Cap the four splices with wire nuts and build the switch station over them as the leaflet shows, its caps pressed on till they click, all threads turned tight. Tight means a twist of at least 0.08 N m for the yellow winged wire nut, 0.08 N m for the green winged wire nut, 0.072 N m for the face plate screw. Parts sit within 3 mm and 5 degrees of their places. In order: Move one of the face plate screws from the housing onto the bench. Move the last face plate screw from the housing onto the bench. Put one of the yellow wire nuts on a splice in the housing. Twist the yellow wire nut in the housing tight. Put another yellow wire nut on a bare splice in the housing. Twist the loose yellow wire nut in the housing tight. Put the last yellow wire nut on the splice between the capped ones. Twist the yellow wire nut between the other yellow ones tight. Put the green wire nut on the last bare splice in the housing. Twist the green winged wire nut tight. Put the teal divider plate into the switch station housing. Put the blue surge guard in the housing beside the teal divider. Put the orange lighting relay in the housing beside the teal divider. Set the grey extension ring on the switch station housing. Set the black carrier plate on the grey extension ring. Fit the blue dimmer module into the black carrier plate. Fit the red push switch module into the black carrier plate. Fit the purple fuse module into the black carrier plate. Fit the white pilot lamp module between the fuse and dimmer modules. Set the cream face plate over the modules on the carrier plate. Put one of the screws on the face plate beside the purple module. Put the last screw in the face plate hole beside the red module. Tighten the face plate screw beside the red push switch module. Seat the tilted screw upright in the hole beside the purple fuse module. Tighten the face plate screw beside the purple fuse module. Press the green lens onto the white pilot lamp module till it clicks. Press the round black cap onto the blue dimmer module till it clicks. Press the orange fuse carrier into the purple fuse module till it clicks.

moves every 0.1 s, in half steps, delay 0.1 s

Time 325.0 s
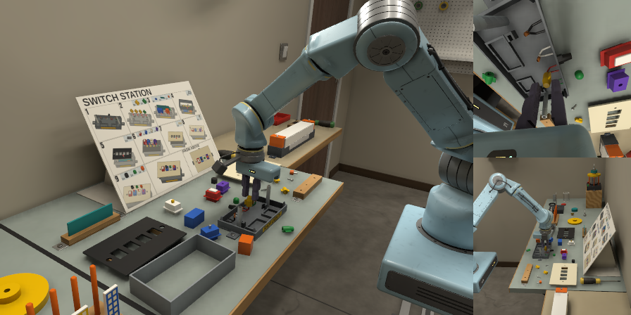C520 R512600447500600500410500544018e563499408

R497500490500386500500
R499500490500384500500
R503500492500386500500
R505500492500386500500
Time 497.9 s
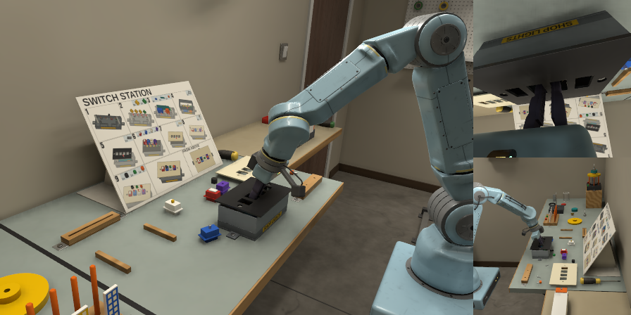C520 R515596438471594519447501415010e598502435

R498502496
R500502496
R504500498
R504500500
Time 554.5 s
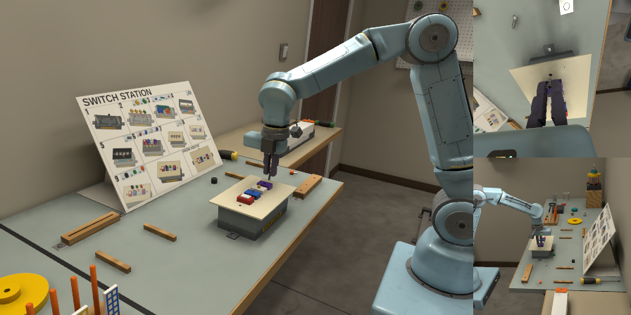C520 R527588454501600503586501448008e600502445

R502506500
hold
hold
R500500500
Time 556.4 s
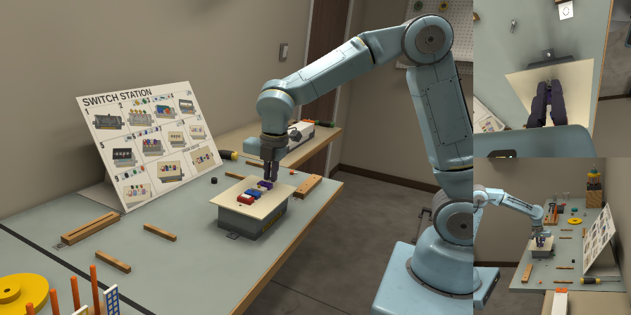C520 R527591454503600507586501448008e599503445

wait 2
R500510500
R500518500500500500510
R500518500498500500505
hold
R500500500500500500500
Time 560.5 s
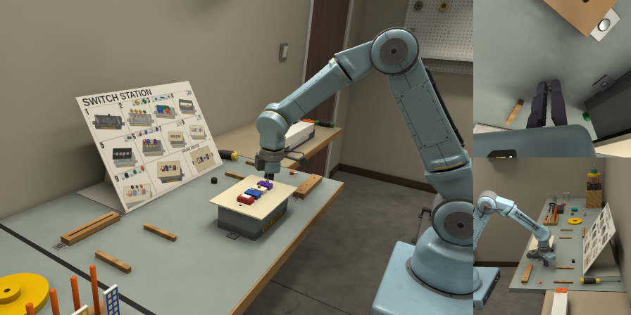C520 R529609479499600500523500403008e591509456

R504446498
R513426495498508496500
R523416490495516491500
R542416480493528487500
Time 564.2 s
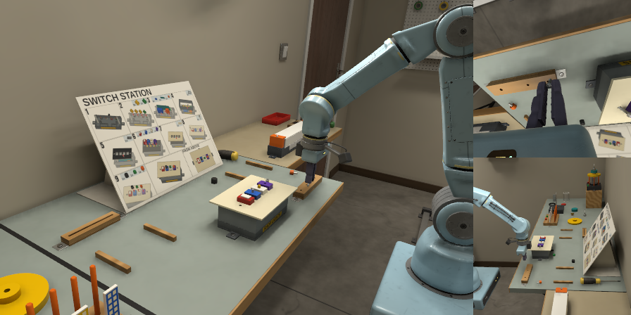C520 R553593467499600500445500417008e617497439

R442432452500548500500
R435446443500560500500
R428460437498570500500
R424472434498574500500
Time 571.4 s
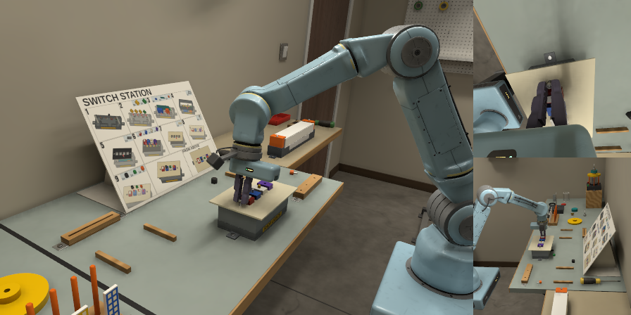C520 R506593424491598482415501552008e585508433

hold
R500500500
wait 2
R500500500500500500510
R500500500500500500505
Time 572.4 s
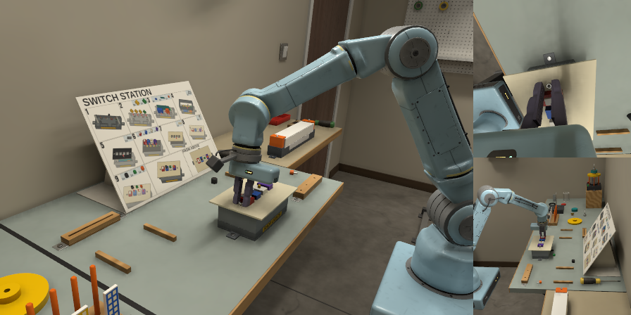C520 R506593424491598484414501552013e585508433

R496498498521502488500
R494500497523502486500
R496500498517500490500
R498500500509500495500
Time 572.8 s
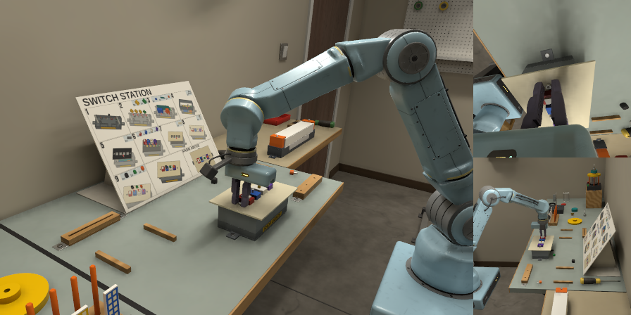C520 R505593424499600499415500552013e581511428

hold
hold
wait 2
R500504496
R501506492500500498497
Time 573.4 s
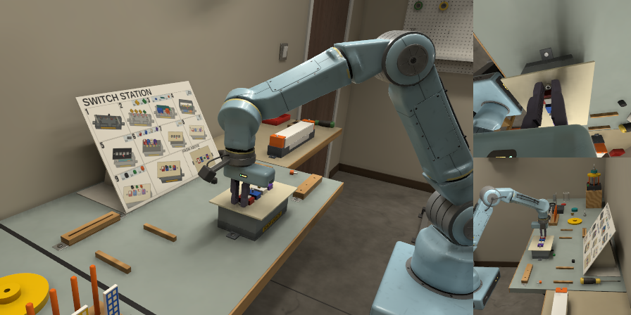C520 R505593424500600500415500553013e581511427

hold
R500500498
R503500494
R507500493
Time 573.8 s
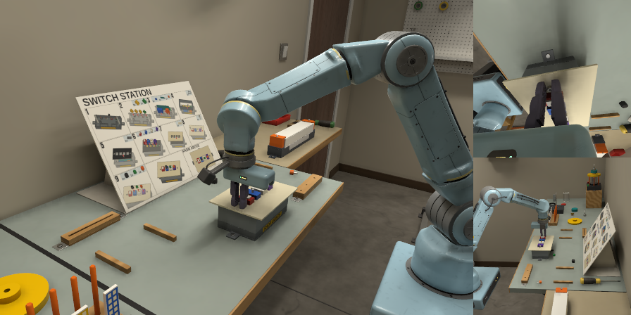C520 R505594423501600500415501553010e581511427

R514500501
R519500514
R510500519e504498517
R497500514
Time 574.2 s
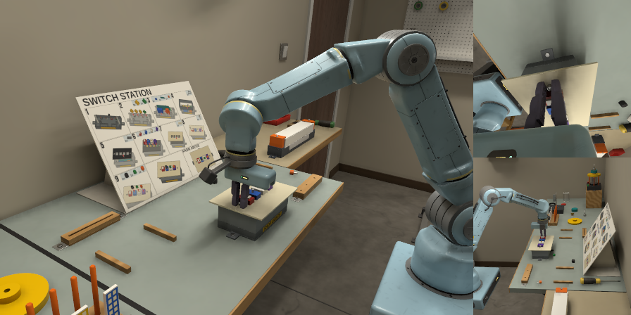C520 R506594425500600500415500552010e582511428

R482500496
R482500482
R494500481
R509500489
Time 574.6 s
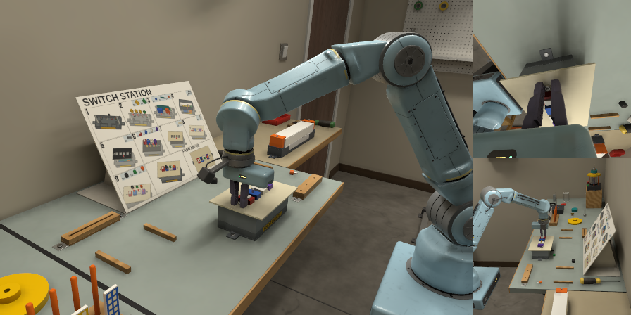C520 R505594423501600500415501553011e580512428

R518500504
R521500516
R510500519
R497500514
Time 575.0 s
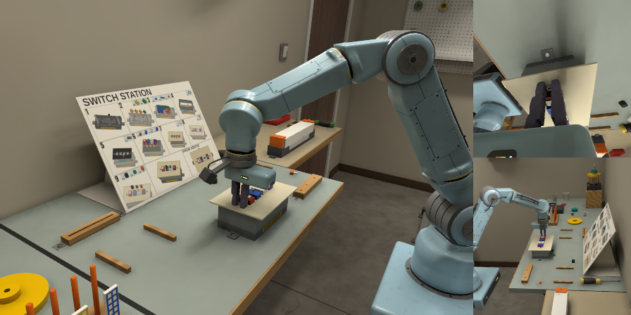C520 R506594425500600500415500553010e582511429

R484500498
R481500484500500500500
R492500479
R509500487
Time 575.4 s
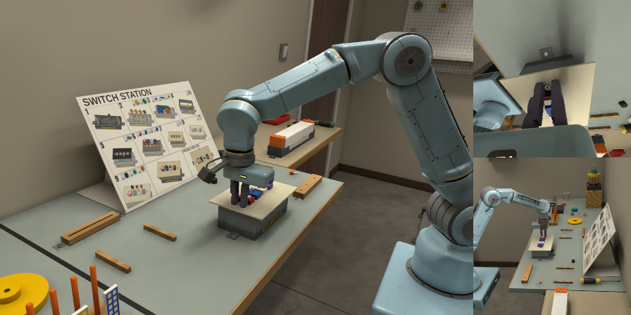C520 R505594423501600500415501552011e580512428

R518500504
R521500516
R510500519
R497500514
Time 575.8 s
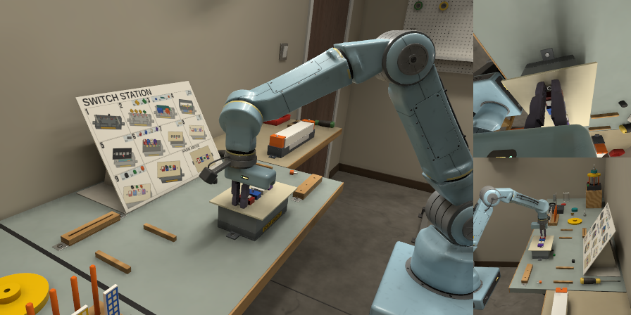C520 R506594425500600500415500552010e582511429

R484500498
R481500484
R492500479
R507500487
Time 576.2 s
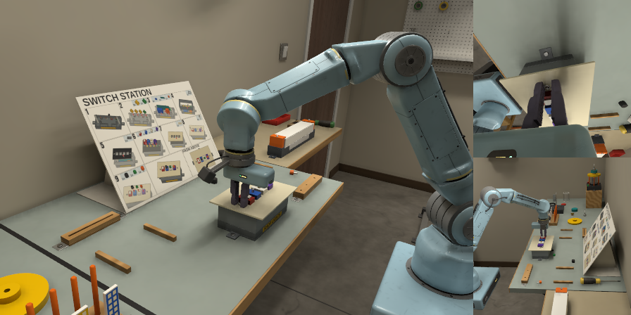C520 R505594423501600500415501552011e580512428

R518500504
R521500516
R510500519
R495500512
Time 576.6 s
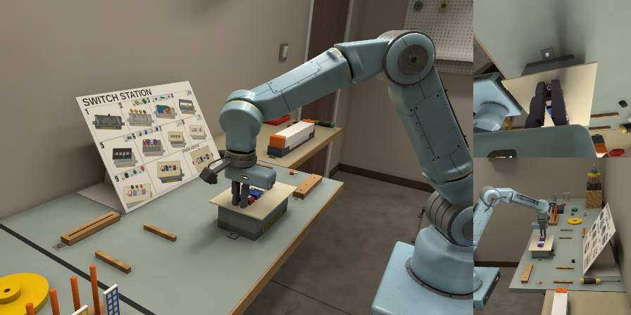C520 R506594425500600500415500552010e582511428

R484500496
R481500484
R494500481
R509500487
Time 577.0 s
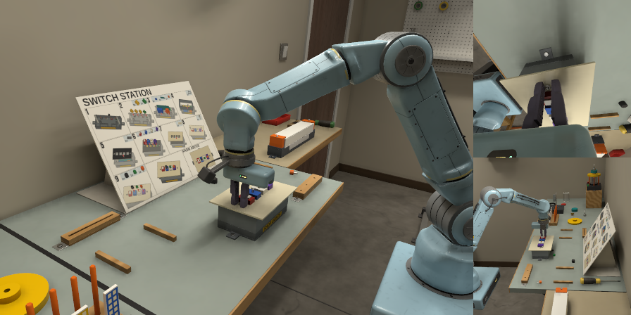C520 R505594423501600500415501552012e580512428

R518500504
R521500516
R510500519
R495500512
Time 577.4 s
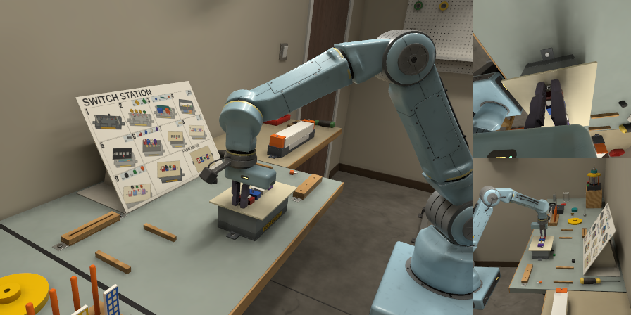C520 R507594425500600500415500552010e582510428

R482500496
R481500484
R494500479
R509500487
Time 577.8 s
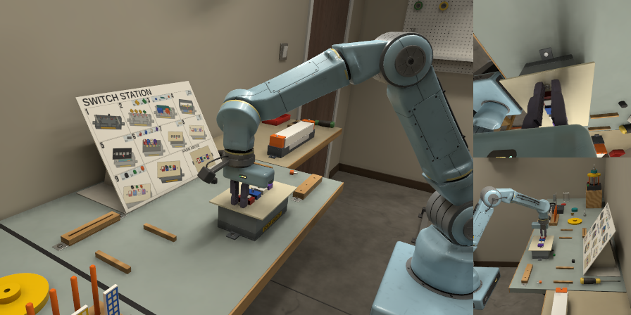C520 R505594423501600500415501552011e580512427

R518500504
R521500516
R510500519
R495500514
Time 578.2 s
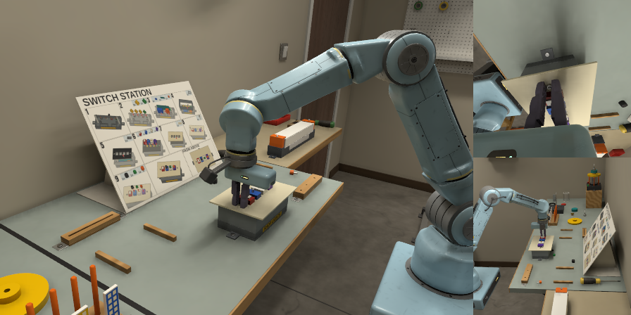C520 R506594425500600500415500552010e582511428

R482500496
R482500482
R494500479
R509500487
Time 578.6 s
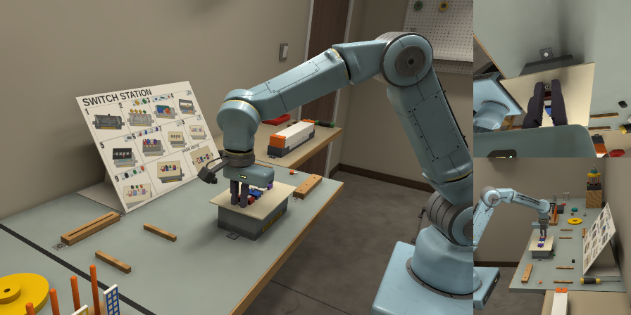C520 R505594423501600500415501552011e580512427

R518500504
R520500518
R512500521
R495500514
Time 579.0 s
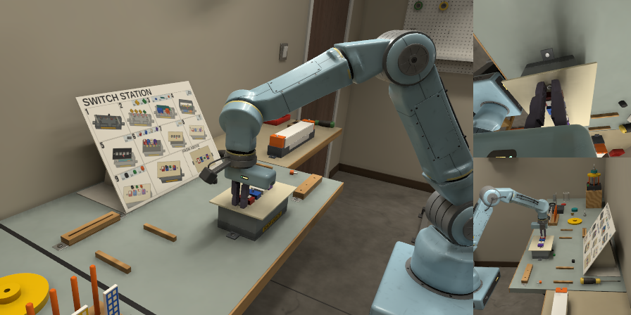C520 R507594425500600500415500552010e582510428

R482500496
R482500482
R492500479
R507500487
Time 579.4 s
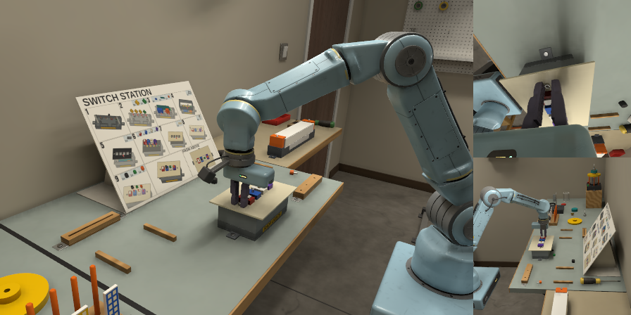C520 R505594423501600500415501552011e580512427

R518500504
R520500518
R512500519
R497500514
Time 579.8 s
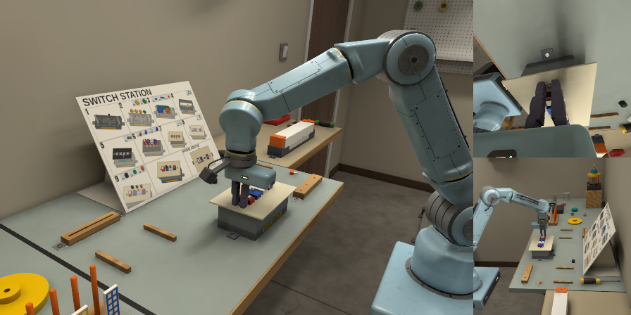C520 R506594425500600500415500552010e582510428

R484500498
R482500482
R492500479
R508500485
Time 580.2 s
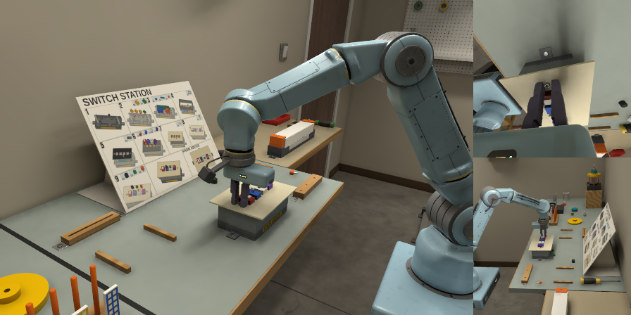C520 R505594423501600500415501552011e580512427

R518500502
R521500516
R514500521
R498500518
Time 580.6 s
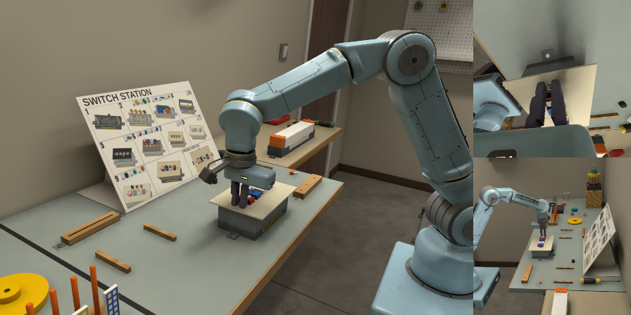C520 R506594424500600500415500552010e582510428

R484500500
R481500484
R491502485
R504502496
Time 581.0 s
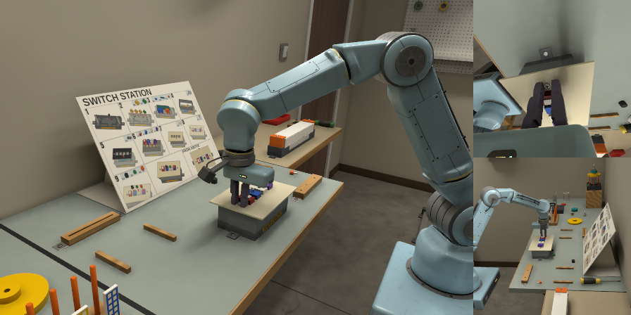C520 R505594423501600500415501552012e580512427

hold
hold
hold
hold
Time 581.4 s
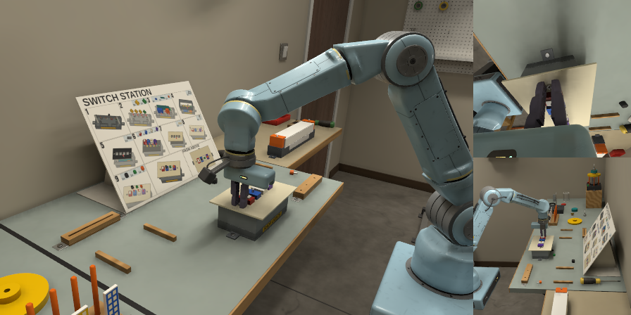C520 R505594423501600500415501553010e581511427

hold
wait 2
R502500498500472500500
R502500496500444502500
R500500496498434502500e502498522
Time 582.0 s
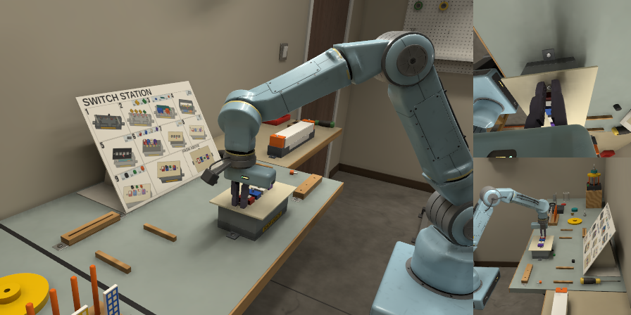C520 R506594423500600500406500535010e581511428

R500500496500440500500
R500500498500462500500
hold
hold
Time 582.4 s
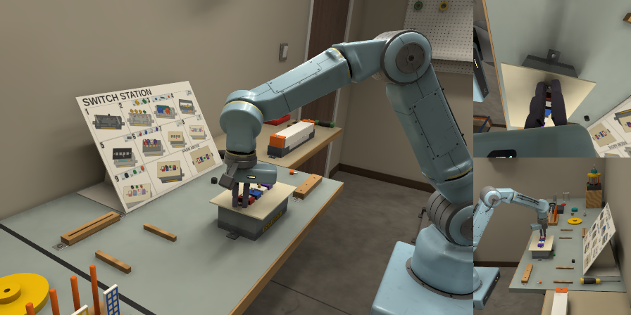C520 R506594422500600499400500506010e581511431

hold
hold
R502500500500498498500
R502498500500498498490
hold
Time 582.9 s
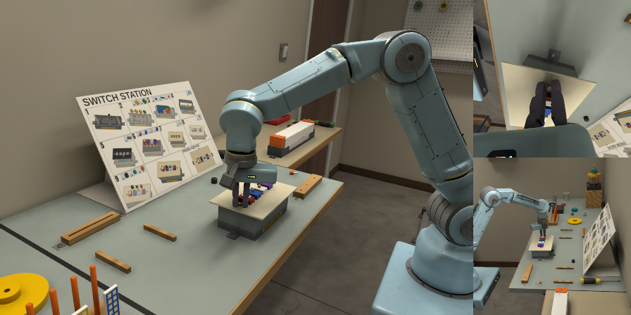C520 R506594422501600499400501505009e581511431

hold
hold
R500500500502502500500
R500500502502522500500
